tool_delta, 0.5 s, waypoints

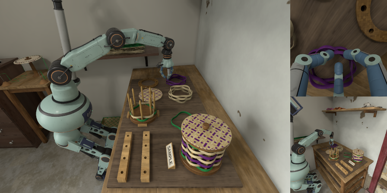R 128 508 992, 0 100 1, -11 -1 99, 22, tips 0 -19 147, 17 10 146, -16 9 147. Base. Camera 591, -5 56 82, 100 9 0

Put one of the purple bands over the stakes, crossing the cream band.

R500500526500500500499i500500500m500500500 B500500500
